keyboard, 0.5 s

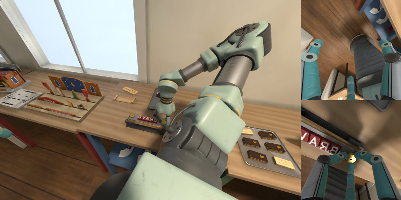R 75 480 397, 0 100 0, 97 0 -26, 21, tips 0 -18 145, 16 10 146, -17 10 146. L -393 235 85, 0 100 0, 46 0 89, 142, tips 0 82 147, 71 -41 147, -71 -41 147. Base. Head -62 39. Camera 553, 0 64 77, 100 0 0

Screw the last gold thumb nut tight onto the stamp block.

R> s1 e56 x15
